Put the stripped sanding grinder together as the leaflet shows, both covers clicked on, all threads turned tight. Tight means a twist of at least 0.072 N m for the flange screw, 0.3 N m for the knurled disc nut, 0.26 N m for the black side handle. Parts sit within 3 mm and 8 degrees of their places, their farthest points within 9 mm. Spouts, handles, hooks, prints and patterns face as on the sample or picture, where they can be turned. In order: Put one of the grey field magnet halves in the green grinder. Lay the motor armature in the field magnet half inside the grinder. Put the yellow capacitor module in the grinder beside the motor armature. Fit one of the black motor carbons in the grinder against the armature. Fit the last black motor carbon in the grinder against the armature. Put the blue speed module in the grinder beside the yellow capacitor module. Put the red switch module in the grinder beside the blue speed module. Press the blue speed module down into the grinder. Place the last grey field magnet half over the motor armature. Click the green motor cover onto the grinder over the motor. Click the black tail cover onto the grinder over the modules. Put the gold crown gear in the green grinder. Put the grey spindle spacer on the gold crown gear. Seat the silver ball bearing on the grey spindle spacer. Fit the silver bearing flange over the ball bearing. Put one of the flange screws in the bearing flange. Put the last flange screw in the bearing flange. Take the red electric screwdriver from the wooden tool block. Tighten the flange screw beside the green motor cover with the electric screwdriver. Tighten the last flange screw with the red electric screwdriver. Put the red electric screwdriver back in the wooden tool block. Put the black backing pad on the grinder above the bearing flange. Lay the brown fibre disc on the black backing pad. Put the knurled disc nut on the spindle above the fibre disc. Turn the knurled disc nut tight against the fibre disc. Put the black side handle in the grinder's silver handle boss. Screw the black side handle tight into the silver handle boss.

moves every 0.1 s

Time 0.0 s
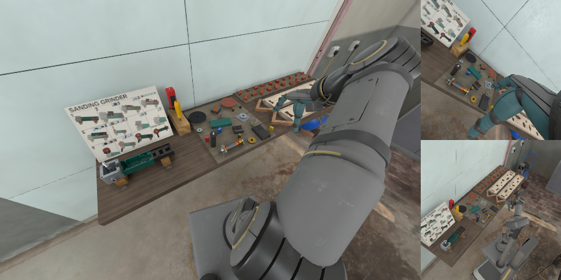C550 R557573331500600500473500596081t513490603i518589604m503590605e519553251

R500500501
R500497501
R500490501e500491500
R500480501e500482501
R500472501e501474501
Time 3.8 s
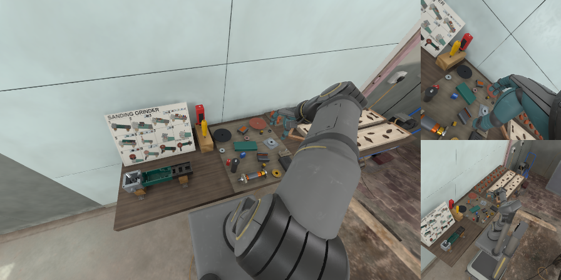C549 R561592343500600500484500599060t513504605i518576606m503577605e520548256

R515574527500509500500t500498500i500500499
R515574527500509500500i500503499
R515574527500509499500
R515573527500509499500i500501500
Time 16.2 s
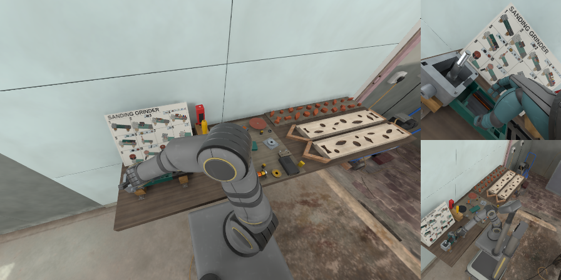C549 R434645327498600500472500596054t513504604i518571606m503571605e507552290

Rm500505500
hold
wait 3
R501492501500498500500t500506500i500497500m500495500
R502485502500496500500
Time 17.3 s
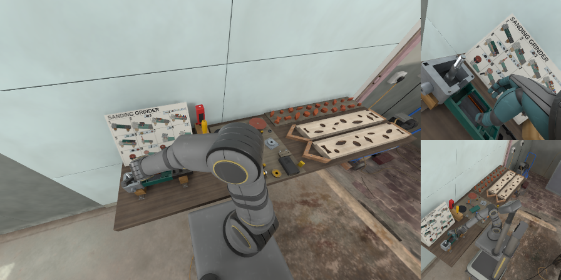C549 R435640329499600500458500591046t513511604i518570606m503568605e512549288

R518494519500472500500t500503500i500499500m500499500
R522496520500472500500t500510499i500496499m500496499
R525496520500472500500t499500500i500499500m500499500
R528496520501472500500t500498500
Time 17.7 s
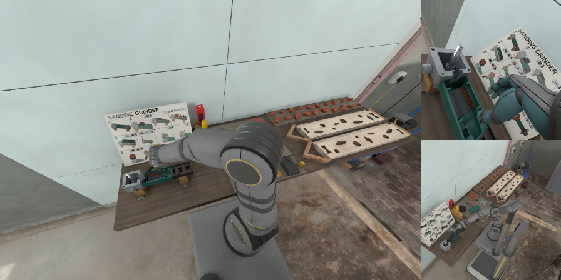C549 R441639334499600498434501575037t513516604i518566605m503565605e518547287

R531496520501472500500m500502500
R533496519501473500500m500501500
R536496518501473500500
R539494517500472501500
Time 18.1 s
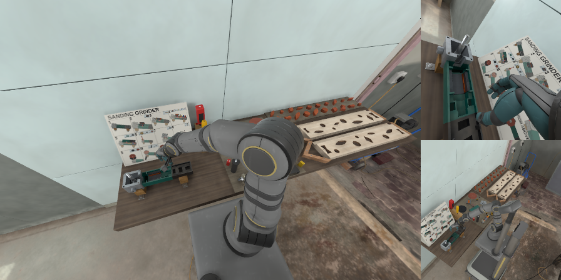C549 R450638339501600499416501554043t513512604i518568606m503567605e527547290

R542492516500471501500
R544490515500471501500
R547490513501472501500
R549492511501472501500
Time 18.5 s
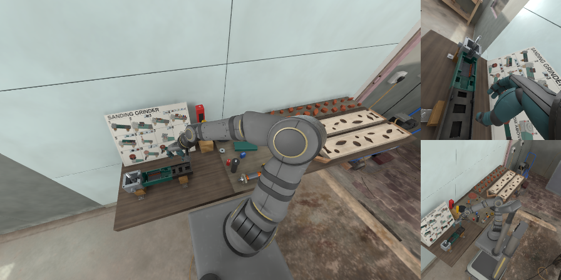C549 R463636343500600499404501526043t513512604i518568606m503567605e545552299

R551493509500472501500
R552494508500472500500
R553495507500472500500
R553495506500472500500
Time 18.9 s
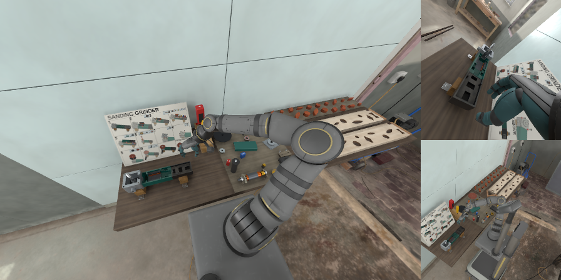C549 R478634346500600500400500498043t513512604i518567606m503567605e561561302

R554495504500472499500
R554495503500472499500
R554496502500472499500
R554497501499472499500
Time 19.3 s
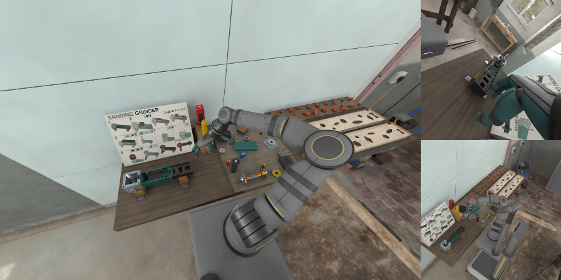C549 R494633347500600500405500469043t513512604i518567606m503567605e570569302

R554498500499471499500
R553498499499471499500
R552499498500472499500
R551500497500472499500
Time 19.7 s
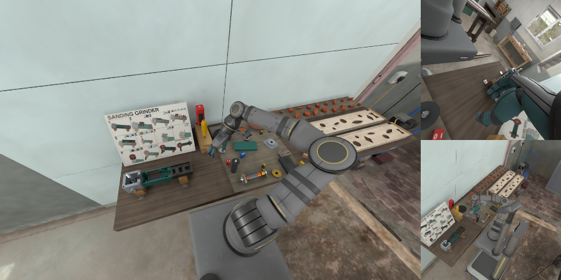C549 R510632347500600500418500442043t513512604i518567606m503567605e575574302

R550502496500472499500
R548504494499472499500
R546506492499472499500
R544507491499472499500
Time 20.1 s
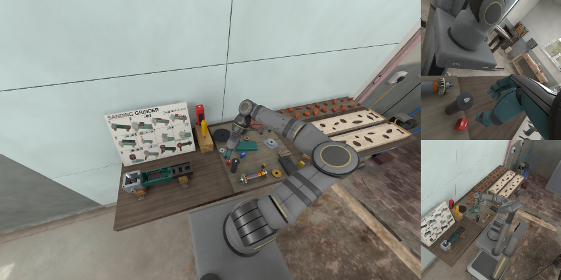C549 R525633345500600500438500421043t513512604i518567606m503567605e579578301

R542509489500472499500
R539510488500472499500
R536512487500471499500e504500492
R534514486500472499500e502496491
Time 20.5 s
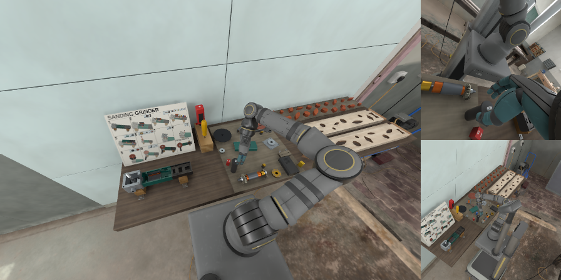C549 R538636341500600500464500407043t513512604i518567606m503567605e581580299

R530516484500472499500
R528518483500472499500
R524519482499472500500
R521520483499472500500
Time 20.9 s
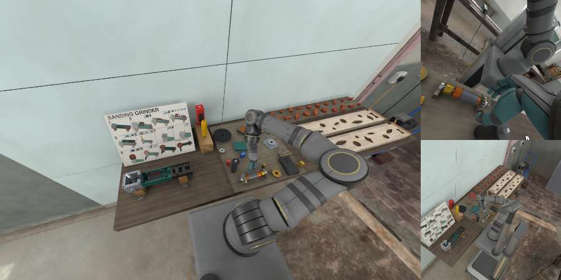C549 R547641336500600501493501400043t513512604i518567606m503567605e582579295

R516521485499473500500
R512521487500475500500
R508518491500480500500
R505514494500485500500
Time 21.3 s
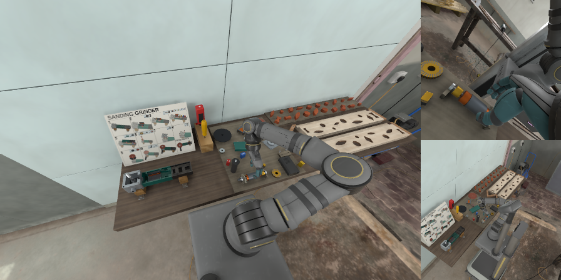C549 R551647332500600500520500402043t513512604i518567606m503567605e584581294

R502509497500490500500
R501505499
hold
hold
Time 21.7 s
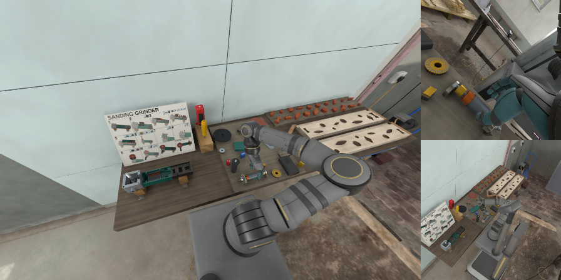C549 R552650331500600500528500404043t513512604i518567606m503567605e584582294

hold
hold
hold
R499500500
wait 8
R500507500500501500500
R499515500500502500500
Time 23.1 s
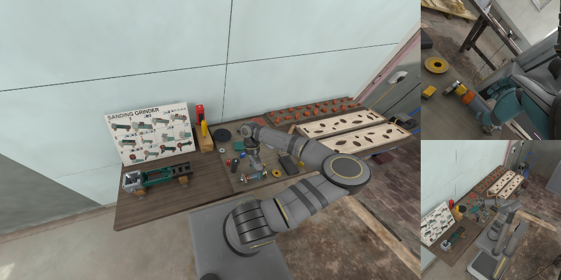C549 R552650331500600500528500404043t513512604i518567606m503567605e584582294

R499521500
R499523500
R500519500
R500514500
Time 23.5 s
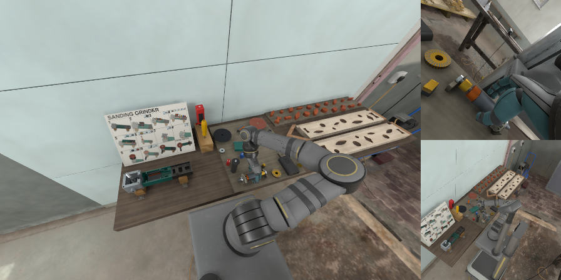C549 R551657331500600500526500404043t513512604i518567606m503567605e585584296

hold
hold
hold
Rt500503500i500497500m500497500
Rt500505500i500495500m500495500
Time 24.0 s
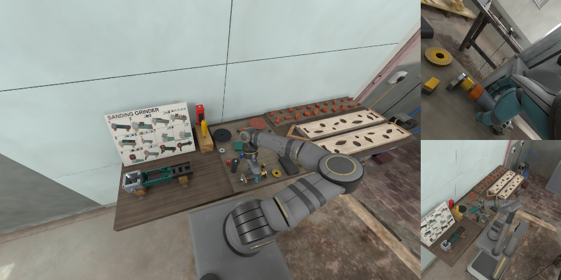C549 R551658331500600500526500404042t513512604i518567606m503567605e585585296

Ri500495500
Rt500504500i500494500m500495500
Rt500504500i500494500m500495500
Ri500494500m500495500
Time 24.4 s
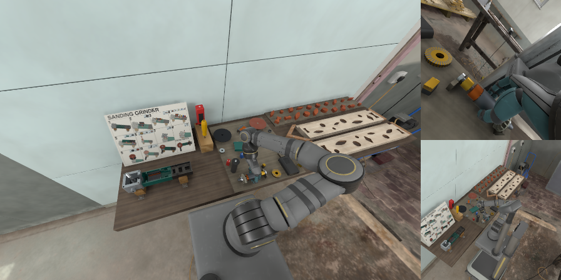C549 R551658331500600500526500404031t513517604i518560606m503561605e585585296

Rt500504500i500498500m501500500
Rt500505499i500495498m500499499
Rt501515496i500489496m500495498
Rt502524492i499483494m500491497
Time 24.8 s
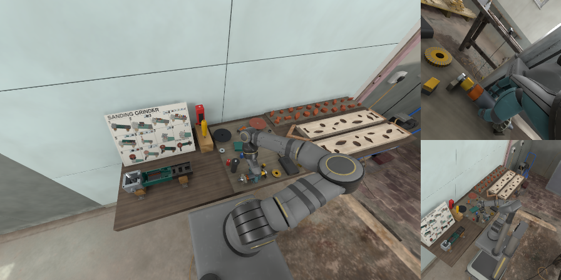C549 R551658331500600500526500404027t513519604i518558605m503559605e585585296

Rt502525491i499482494m500491497
Rt502525491i499481494m500491497
hold
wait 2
R500490500
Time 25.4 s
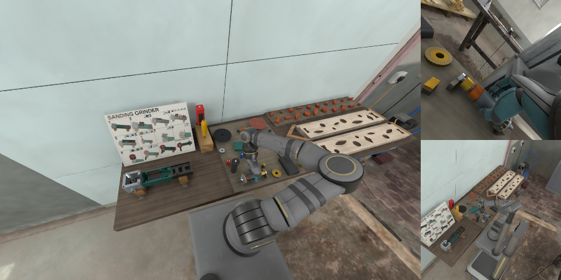C549 R551658331500600500526500404026t513520604i518558605m503559605e585585296

R499478500e499493494
R496459500e496485491
R489446500e493480491
R474443499
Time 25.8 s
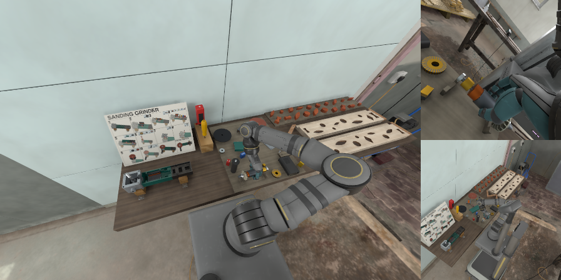C549 R550647331500600501526501403026t513520604i518558605m503559605e584582294

R456450499
R440464498
R430476498
R426486497
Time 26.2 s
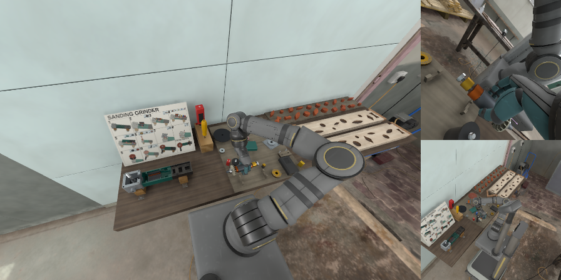C549 R533636330500600501527500404026t513520604i518558605m503559605e578576299

R424492497
R423496497
R422498497
R422499497
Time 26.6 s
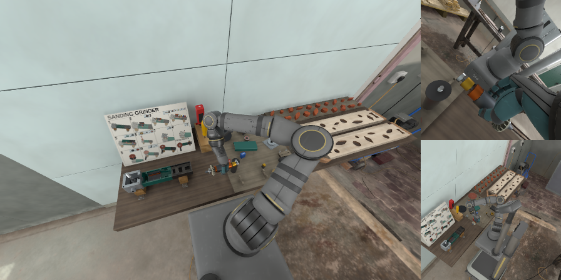C549 R510635329500600500527500404026t513520604i518558605m503559605e566573312

R422500496
R422501496
R422501497500500501500
R422502497
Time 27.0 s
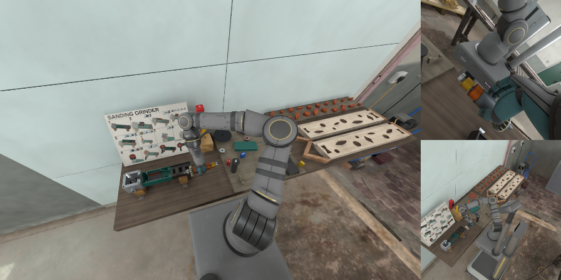C549 R487635328500600500527500404026t513520604i518558605m503559605e550574323

R422502497
R422502497
R422502497
R422503497501499500500
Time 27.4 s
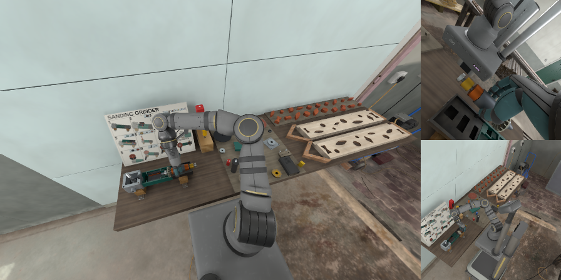C549 R463635328500600500527500404026t513520604i518558605m503559605e530578329

R423503497
R427502497
R434502497
R449505497
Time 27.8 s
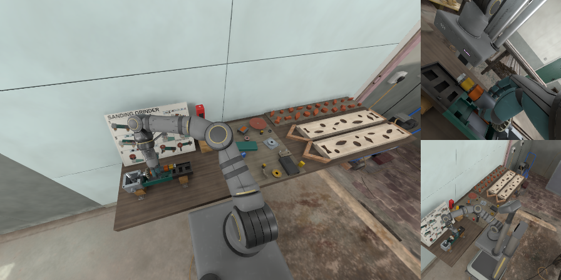C549 R444641324501600500529500404026t513520604i518558605m503559605e511589327

R465509498
R481509500
hold
hold
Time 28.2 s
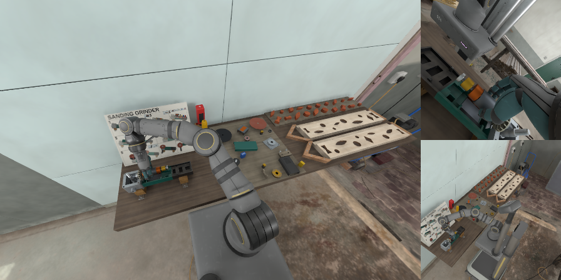C549 R435639327501600500528500404026t513520604i518558605m503559605e498589326

hold
hold
R501499500500500501500
hold
hold
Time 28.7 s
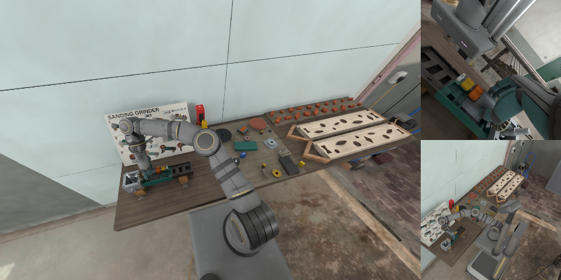C549 R434639327500600500528500404026t513520604i518558605m503559605e498590326

R501498500
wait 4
R502497500
hold
hold
R502498500
hold
hold
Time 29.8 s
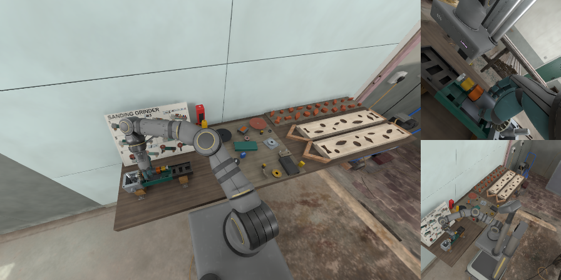C549 R434639327500600500528500404026t513520604i518558605m503559605e499589326

hold
R502502501500501501500
R502506501499502502500
R503510501t503526491i499482494e507506506
R502512500
